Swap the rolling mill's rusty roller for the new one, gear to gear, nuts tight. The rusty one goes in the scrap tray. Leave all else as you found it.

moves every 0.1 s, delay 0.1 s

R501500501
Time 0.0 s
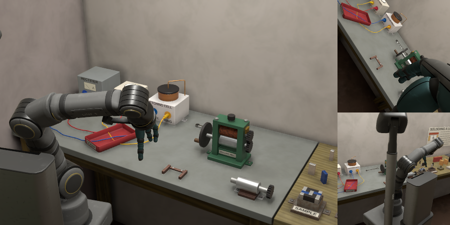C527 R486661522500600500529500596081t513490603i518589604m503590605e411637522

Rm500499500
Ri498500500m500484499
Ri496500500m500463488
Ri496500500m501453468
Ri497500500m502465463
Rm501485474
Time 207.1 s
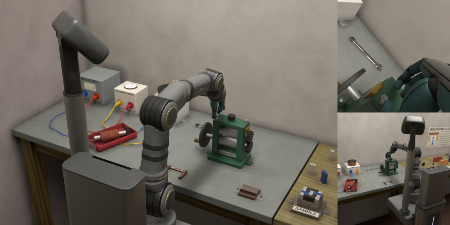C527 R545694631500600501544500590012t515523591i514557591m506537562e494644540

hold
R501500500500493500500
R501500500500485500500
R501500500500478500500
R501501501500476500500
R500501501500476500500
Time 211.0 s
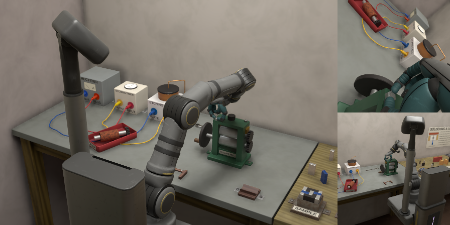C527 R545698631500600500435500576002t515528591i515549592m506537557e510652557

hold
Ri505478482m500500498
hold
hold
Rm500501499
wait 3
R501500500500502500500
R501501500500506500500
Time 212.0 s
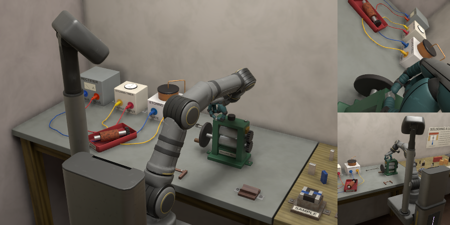C527 R545698631500600500435500576003t515528591i515549592m506538553e510652557

R501501499500520500500
R502501499500535500500
R502501499500548500500
R502501499500553500500
R503501498500555500500
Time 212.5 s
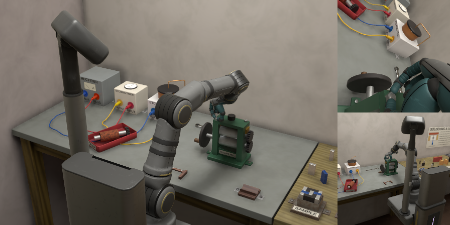C527 R545698631500600500461500592003t512528591i516549592m506538553e505648552

R504501498500554500500
R504501498500551500500
R505501498501544500500t511522485
R506500498501531500500
Rt512522485i504479483
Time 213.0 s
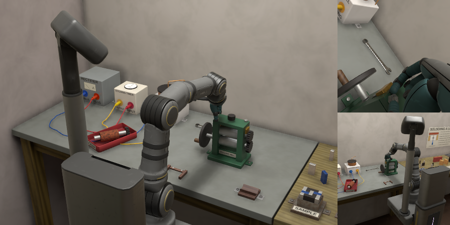C527 R544698631500600499531501595002t507528590i516548592m506538553e495644542

R506500497
hold
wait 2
Rt506512494i501488493
Rt499500500i500499500
Rt500499500i500501500
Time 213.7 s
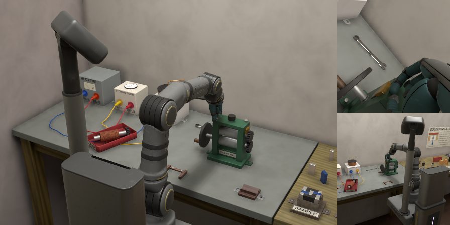C527 R544698632499600500544500590002t510528590i517547592m506538553e494644541

Rt499498500i499502500
Rt501497500i500503500
Rt500497500i499503500
Rt502495500i498509500m500499503
Rt503497500i497510500m500499506
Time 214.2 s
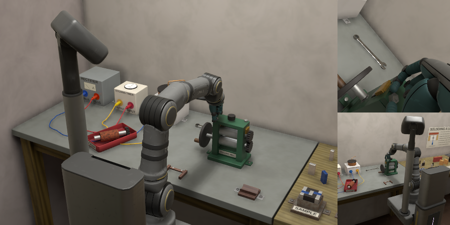C527 R544699631500600500544500590007t509524590i517550591m506538553e494644540

Rt504498500i498506500m500499506
Rt503500500i499501500m500500505
R500498500i500499500m499500504
R501494500i500498500
R501490500
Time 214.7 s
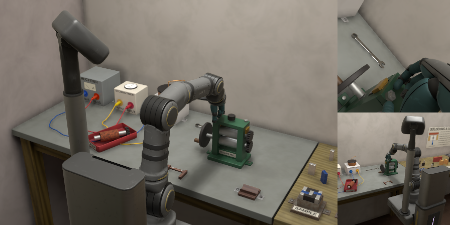C527 R545698631500600500544500590012t514522590i515557591m505537561e494644540

R501487500
R500488500
hold
hold
R501499500
